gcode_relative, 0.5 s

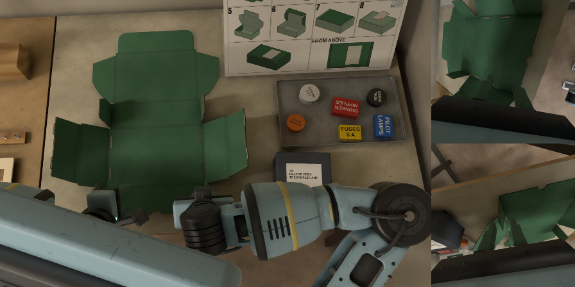R 405 -147 90, 46 2 -89, -3 100 1, 30. L 408 22 83, 53 -17 -83, -85 -1 -53, 41. Base. Camera 213 -177 978, 33 0 -94, -4 -100 -1

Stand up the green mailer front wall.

T1 G91 G1 X17.2 Y1.3 Z-31.5 A0.0 B0.1 C-0.3 S0.5
T2 G91 G1 X-1.0 Y-0.1 Z-0.1
